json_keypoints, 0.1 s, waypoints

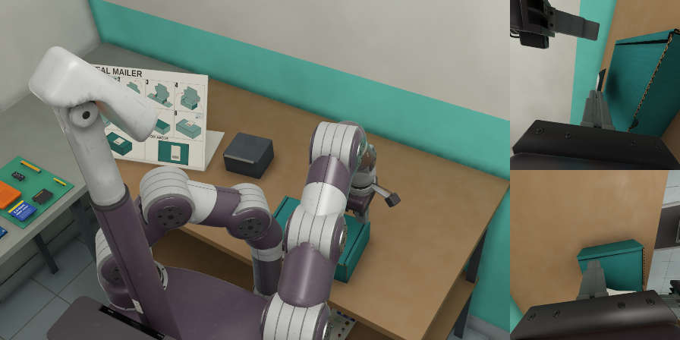R 546 -109 147, 10 0 -100, -100 0 -10, 0. L 470 -2 130, 99 3 -14, -14 0 -99, 0. Base. Camera -414 -498 1311, 59 43 -69, 50 -86 -11
{"right": {"points": [534.5, -108.9, 266.4, 555.9, -108.9, 147.9, 536.0, -108.9, 145.9]}, "left": {"points": [350.9, -6.0, 147.3, 468.2, -2.0, 120.3, 471.1, -1.9, 140.4]}, "base": [0.0, 0.0, 0.000]}

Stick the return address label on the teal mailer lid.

{"right": {"points": [534.3, -108.7, 266.5, 555.8, -108.8, 148.0, 535.8, -108.8, 146.1]}, "left": {"points": [350.4, -6.3, 138.4, 467.7, -2.3, 111.5, 470.5, -2.3, 131.5]}, "base": [-0.3, -0.5, 0.000]}
